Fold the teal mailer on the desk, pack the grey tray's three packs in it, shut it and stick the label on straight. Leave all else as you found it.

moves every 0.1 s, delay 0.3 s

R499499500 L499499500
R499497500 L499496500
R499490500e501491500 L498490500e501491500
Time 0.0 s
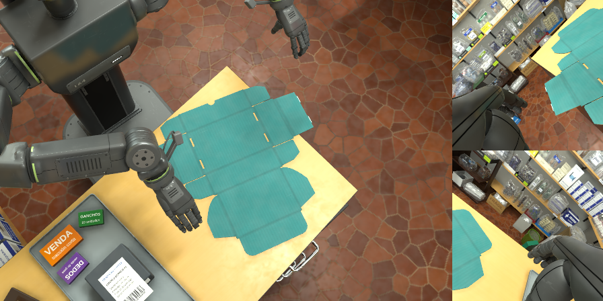C570 R483747306500600500563500423081t513490603i518589604m503590605r489590602l476588586e393694313 L548763425500600500437500578081t513510603i518411604m503410605r489410602l476412586e501746504

R498481500e500482500 L498481500e500482500
R498472500e500475500 L498472500e501474500
R498469501e500473500 L499469500e502472499
R498469501e501472501 L499468500e502472499
R499471500e501473500 L499470500e501473499
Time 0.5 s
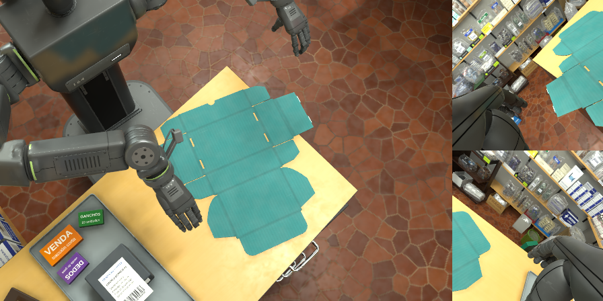C570 R483743306499600500563500423081t513490603i518589604m503590605r489590602l476588586e393691313 L548759424500600500437500578081t513510603i518411604m503410605r489410602l476412586e501744504

R499476500e501474499 L499476500e499473501
R499485500e501481499 L499484500e498479501
hold
hold
hold
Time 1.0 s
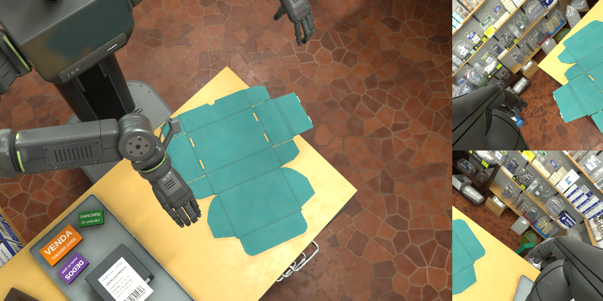C570 R483731306499600500563500423081t513490603i518589604m503590605r489590602l476588586e393680313 L548747424500600500437500578081t513510603i518411604m503410605r489410602l476412586e501732504

hold
R498498500 B499503498
B497511495
B493522490
B490532485
L501501505 B488540481
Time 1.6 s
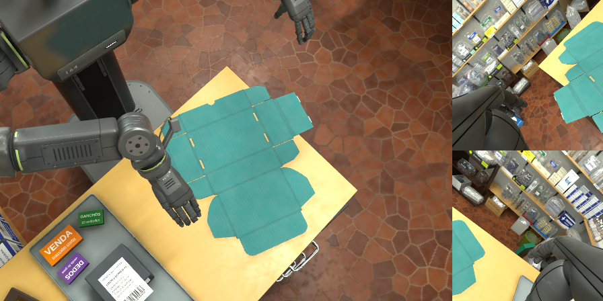C570 R483730306500600500563500422081t513490603i518589604m503590605r489590602l476588586e393677313 L549746424500600500437500578081t513510603i518411604m503410605r489410602l476412586e501729504

B487547478
B485553476
B484557474
B483559472
B483560471
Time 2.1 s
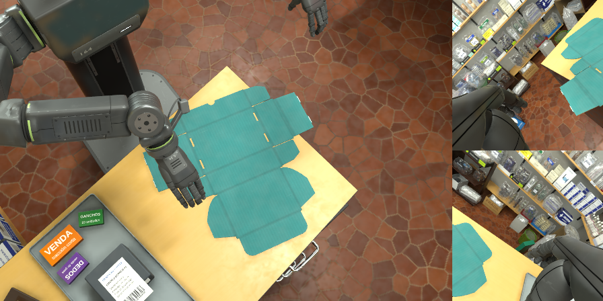C570 R487730317500600500558500419081t513490603i518589604m503590605r489590602l476588586e397677330 L559746432500600500442500581081t513510603i518411604m503410605r489410602l476412586e517729514

B483559472
B484556474
B485551476
B487545479
B489538482
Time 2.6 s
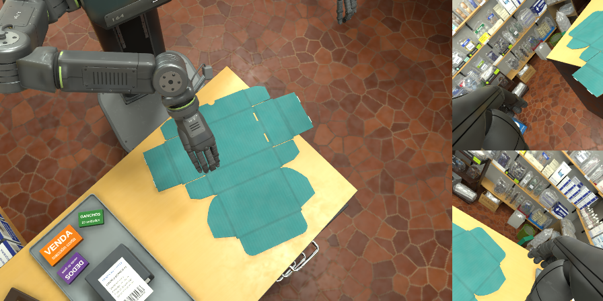C570 R495730336499600500549500413081t513490603i518589604m503590605r489590602l476588586e408677358 L580746442500600500451500587081t513510603i518411604m503410605r489410602l476412586e546729529

B491529486
B494519491
B497509496
hold
hold
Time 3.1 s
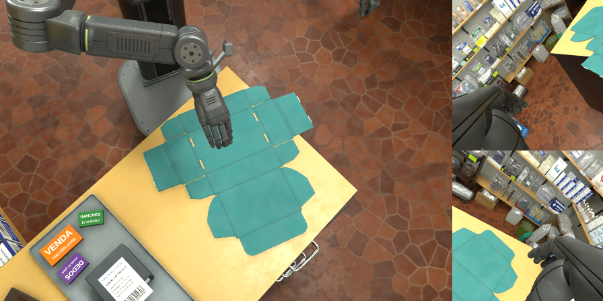C570 R502730349499600500543500410081t513490603i518589604m503590605r489590602l476588586e416677378 L594746448500600500457500590081t513510603i518411604m503410605r489410602l476412586e568729537

hold
hold
R500499502
Lm500502500
Li498500500m500517498r500511501l500503502
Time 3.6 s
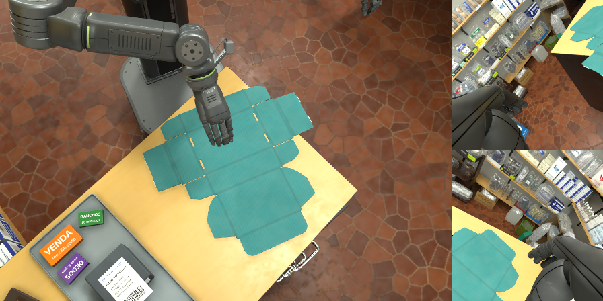C570 R503730350500600500542500409081t513490603i518589604m503590605r489590602l476588586e417677380 L596746449500600500458500591081t513510603i518411604m503410605r489410602l476412586e570729538

Li496500500m500540486r500539494l501520506
Li496500500m501548466r501552474l505547495
Li497500500m502535461r502542458l506552471
Lm502515471r502520460l504534461
Lr500504477
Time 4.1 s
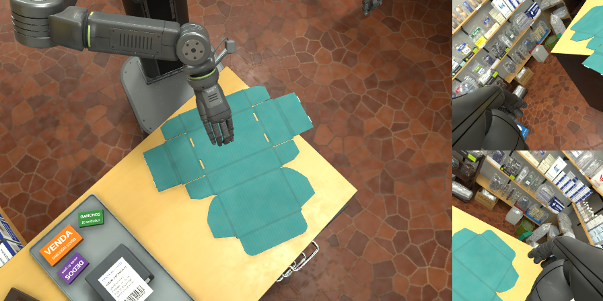C570 R503730350499600500542500409081t513490603i518589604m503590605r489590602l476588586e417677380 L596746449500600500458500591081t513510603i517411604m503421605r489416603l476414587e570729538

Lm500500496r501500492l500500487
Lr500500498
Rm500498500 Lr500500499l500499497
Ri498500500m500483498r500489501l500497502 Lr500500499
Ri496500500m500460486r500467495l501480506
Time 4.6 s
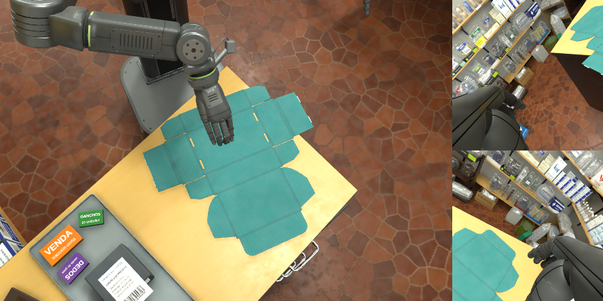C570 R503730350499600500542500409081t513490603i518589604m503590605r489590602l476588586e417677380 L596746449500600500458500591061t513511603i513411604m505464563r491466557l482468553e570729538

Ri496500500m501452466r501448473l505453495
Ri497500500m502465461r502456458l506448471 Ll501500500
Rm502485471r502477459l504466461
Rr501495477
Rm500500496l500501487
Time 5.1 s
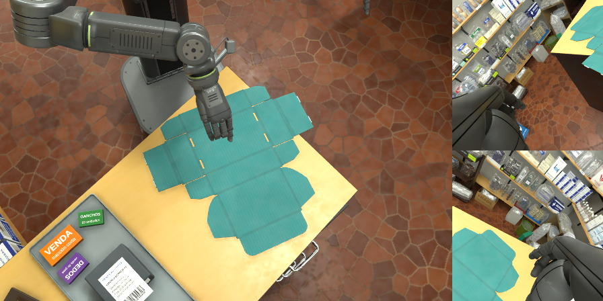C570 R503730350499600500542500409068t513490603i514589604m504551592r490556597l478566592e417677380 L596746449500600500458500591061t513511603i513411604m505463563r492466556l482467550e570729538

hold
Rr500500499l500501497
Rl501500498 L499502501500500501500
L500506501499500502500e499506499
L502511501498500504500e498511499
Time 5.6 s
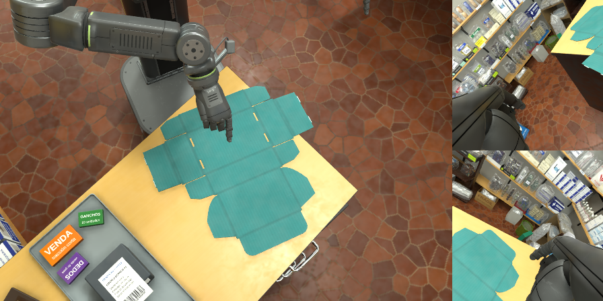C570 R503730350499600500542500409061t513489603i513589604m505537563r492534556l482533552e417677380 L596746449500600500458500591061t513511603i513411604m505463563r492466556l482467550e570729538

L503516500497501506500e497516498
L502522499497502509500e497521496
L500528497496503511500e496526493
L498534493495504512500e495532490
L494538486494506514500e496534486
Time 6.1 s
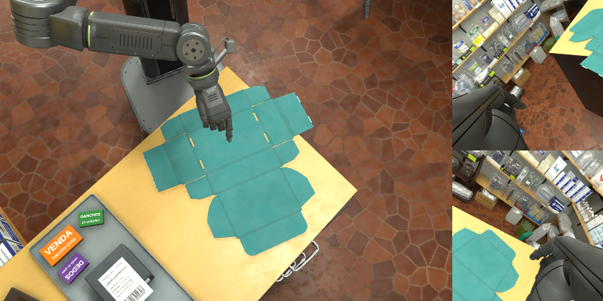C570 R503730350499600500542500409061t513489603i513589604m505537563r492533556l482533550e417677380 L597751449494600498459499591061t513511603i513411604m505463563r492466556l482467550e569732538

L489543478493508515500e496538480
L482545469491510516500e497540473
L474546458490513516500e497542466
L465544447489516516500e498542457
L456541437489519515500e499540448
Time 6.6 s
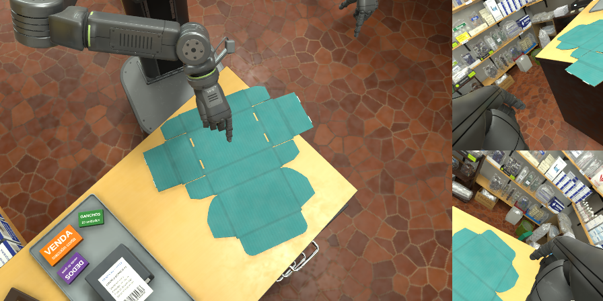C570 R503730350499600500542500409061t513489603i513589604m505537563r492533556l482533550e417677380 L594767443473596492467499594061t513511603i513411604m505463563r492466556l482467550e567745533

L446535428488522513500
L436527422488525510500e501530433
L428518419487528507500e501522427
L422510420488530504500e501512423
L420503424488531500500e501503421
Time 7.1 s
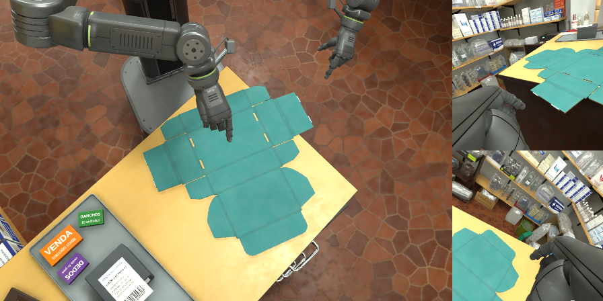C570 R503730350499600500542500409061t513489603i513589604m505537563r492533556l482533550e417677380 L579783422451587489489507599061t513511603i513411604m505463563r492466556l482467550e566763515

L419498431489531496500e501493421
L423494439490530493500e500484423
L429493448491529489500e499476427
L438493456492528486500e498469432
L448494463493525483500e497465438
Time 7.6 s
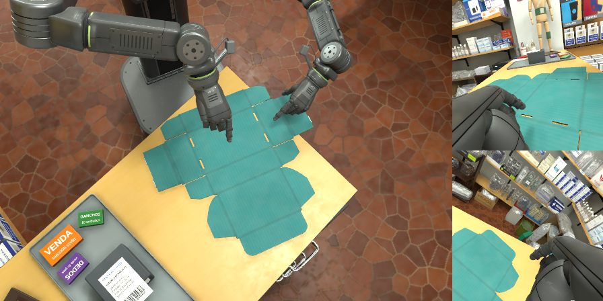C570 R503730350499600500542500409061t513489603i513589604m505537563r492533556l482533550e417677380 L543789386444583501536524590061t513511603i513411604m505463563r492466556l482467550e567768482

L460495470493523481500e495462445
L471496475494520481500e494461453
L482496479494517481500e494461460
L490496483495514482500e494464467
L496496486496511484500e494468473
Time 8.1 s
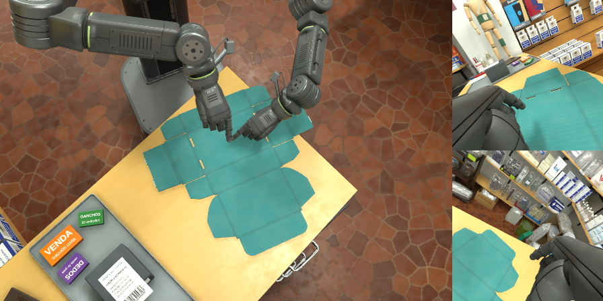C570 R503730350499600500542500409061t513489603i513589604m505537563r492533556l482533550e417677380 L520787369466594510573519566061t513511603i513411604m505463563r492466556l482467550e566755453

L500496489496509486500e495473479
L502496491497506489500e496479486
L502497494498504492500e496486489
hold
hold
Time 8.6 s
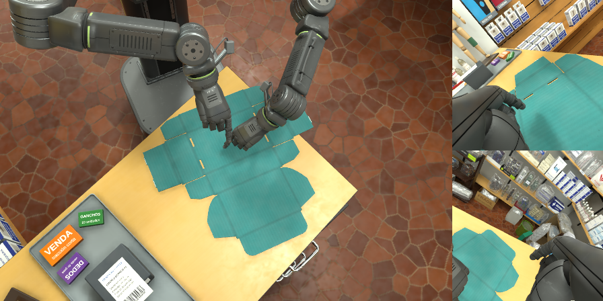C570 R503730350500600500542500409061t513489603i513589604m505537563r492533556l482533550e417677380 L518786362491599507587504550061t513511603i513411604m505463563r492466556l482467550e563740440

L500499501
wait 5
L499499502
hold
hold
hold
hold
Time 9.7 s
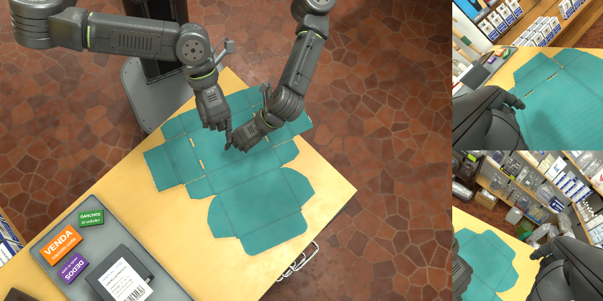C570 R503730350500600500542500409061t513489603i513589604m505537563r492533556l482533550e417677380 L518785361497600506588500548061t513511603i513411604m505463563r492466556l482467550e563736437

R502502505503501498500
R506507513509503493500e500505497
R513513526519506486500e497509494
R519517540530510478500e494514492
R525517553543515471500e491520490
R529511564556522467500e488526488
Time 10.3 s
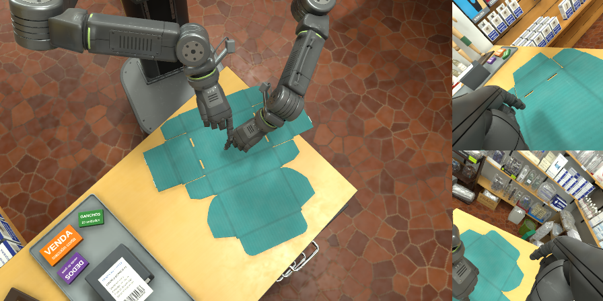C570 R504731353504600506540504409061t513489603i513589604m505537563r492533556l482533550e417677379 L518785361497600506588500548061t513511603i513411604m505463563r492466556l482467550e563736438

R531498569569531465500e486531487
R529483565583539466500e482535487
R524469553595546470500e479538488
R516460532606550475500e477542489
R507460507616553482500
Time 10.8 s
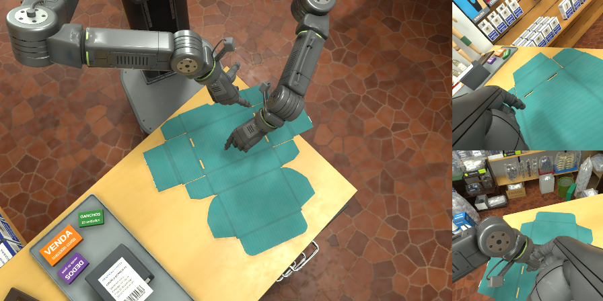C570 R517736376548569554528547416061t513489603i513589604m505537563r492533556l482533550e413685376 L518785361496600506588500548061t513511603i513411604m505463563r492466556l482467550e563736438

R496471482623554487500
R485491462627553492500
R473515452628552494500
R463540453625551496500e470546503
R453560462618551497500e472539507
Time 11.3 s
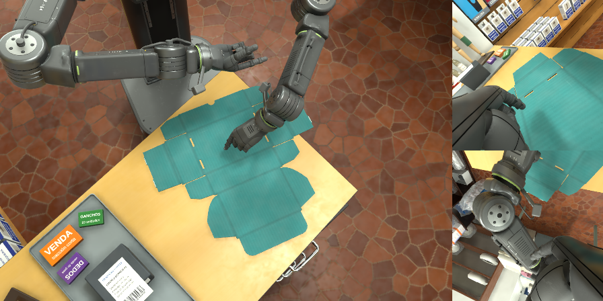C570 R525717384592462499535584542061t513489603i513589604m505537563r492533556l482533550e404700372 L518785361496600506588500548061t513511603i513411604m505463563r492466556l482467550e563736438

R447572477609552499500e472531508
R443577493598551501500e475528510
R441574507586550504500e477522510
R443566517572546506500
R448555523558541508500
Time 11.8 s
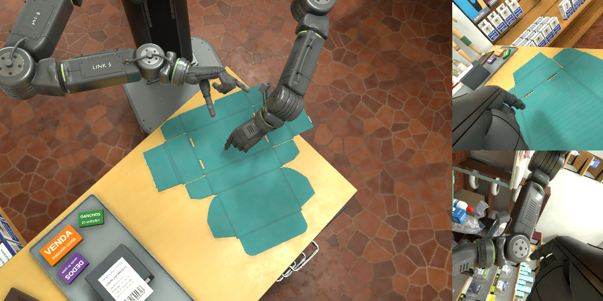C570 R506739365553546429585468542061t513489603i513589604m505537563r492533556l482533550e391718374 L518785361497600506588500548061t513511603i513411604m505463563r492466556l482467550e563736438

R456543524545534508500
R466530521533526508500
R477519515521517506500
R488509509 L500499501
R495504504504504502500
